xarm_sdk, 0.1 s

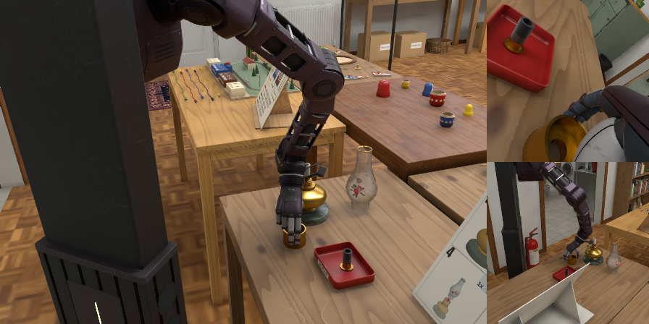R 266 -257 31, -1 1 -100, -96 -28 1, 68, tips 12 -1 104, 20 79 105, 6 79 105, -9 34 55, -18 33 50. Base. Camera -606 -554 684, 80 40 -44, 42 -90 -5
arm.set_servo_cartesian([265.9, -257.5, 31.2, 179.7, 0.4, -73.5])
arm.set_gripper_position(716)
arm.move_thumb(12.2, -1.2, 104.2)
arm.move_index(20.1, 79.2, 105.1)
arm.move_middle(5.7, 79.4, 105.3)
arm.move_ring(-8.7, 33.7, 55.3)
arm.move_little(-18.1, 33.1, 50.3)
base.move(0.0, 0.0, 0.0)

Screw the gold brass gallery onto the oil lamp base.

arm.set_servo_cartesian([265.8, -257.5, 31.2, 179.7, 0.4, -73.5])
arm.set_gripper_position(634)
arm.move_thumb(12.2, 4.8, 104.2)
arm.move_index(20.1, 73.2, 105.1)
arm.move_middle(5.7, 74.4, 105.3)
arm.move_ring(-8.8, 33.6, 55.2)
arm.move_little(-17.7, 33.1, 50.0)
